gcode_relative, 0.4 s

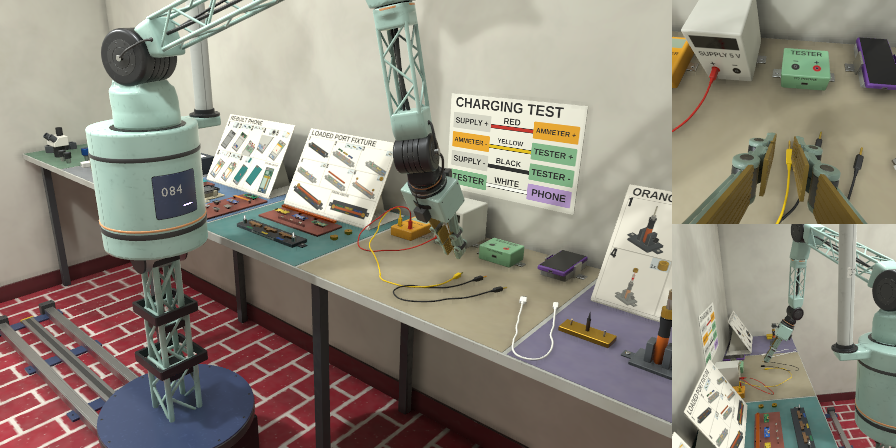R 699 469 89, -2 55 -84, 100 -4 -5, 24. Base. Camera 1479 -757 670, -66 67 -34, 71 70 -1

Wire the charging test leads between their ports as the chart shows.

G91 G1 X8.0 Y-1.3 Z-1.6 A-0.6 B-1.5 C1.8 S24.0
